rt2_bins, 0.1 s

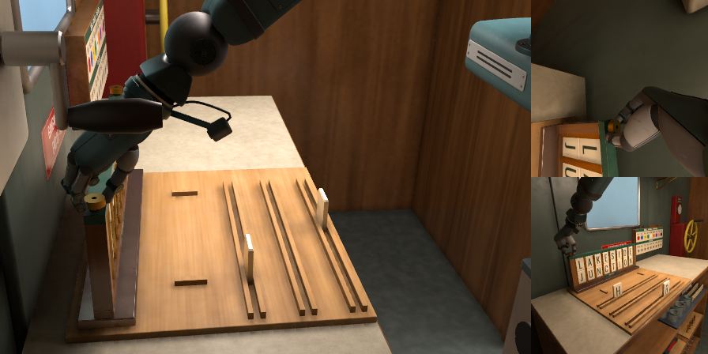R -69 762 208, 31 26 -92, -61 79 1, 11, tips 15 28 124, 15 63 125, 6 44 72. Base. Camera -823 661 597, 89 -14 -43, -14 -99 3

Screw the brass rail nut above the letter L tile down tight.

0 129 128 128 117 151 95 255 128 128 128 128 128 128 128 128 127 128 128 128
